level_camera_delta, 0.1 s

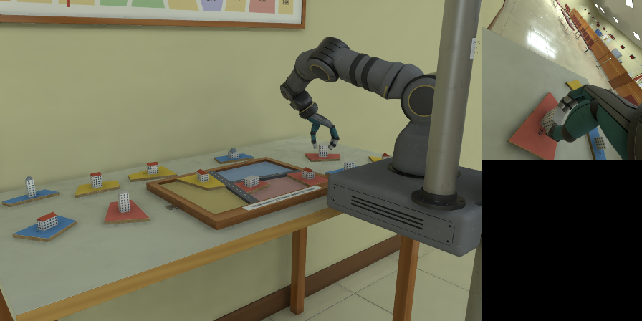R 271 333 1382, 0 100 0, 100 0 -7, 35, tips 13 15 104, 18 63 105, 3 63 105. Base. Camera 378, 0 27 96, 100 0 0

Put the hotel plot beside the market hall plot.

R501520500500500500493t500505500i500495500m500495500 B500500500
